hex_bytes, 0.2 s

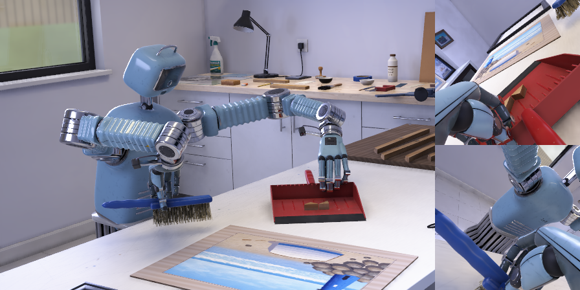R -170 509 1803, 4 100 -2, -26 3 96, 34, tips 15 59 128, 25 109 128, 6 109 128, -11 109 123, -28 106 106. L 293 557 2053, 0 100 0, 15 0 99, 0, tips 16 -79 124, 23 -94 126, 6 -93 126, -12 -90 121, -28 -92 106. Camera 598, -1 20 98, 100 5 0

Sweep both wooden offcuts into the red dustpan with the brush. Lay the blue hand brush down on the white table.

8298018B77EF8087D8D408008008008008008008008008008008008008008008008428728087F07F0630FFF800800800800800800800800800800800800800800800
